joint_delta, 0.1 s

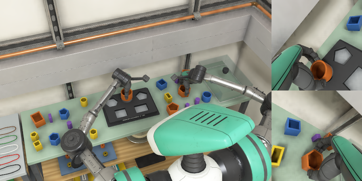R joints 102 61 -82 107 -123 76 -118, 611 -261 854, 0 0 -100, 97 -24 0, 49, tips 15 13 124, 24 78 125, 6 78 125, -10 42 56, -22 41 51. L joints 100 25 -73 82 62 -73 35, 663 25 889, -1 0 -100, -94 35 1, 48, tips 15 -13 124, 24 -75 125, 5 -76 125, -10 -43 56, -22 -42 50. Torso joints 132. Base. Camera -303 346 1975, 64 -24 -73, -36 -93 0

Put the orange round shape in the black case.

R500500500500500500500485t501515498i500492499m500493499r500500500l501499501 L496501499500497504501485t502466492i498517497m501517495r500500500l501501500
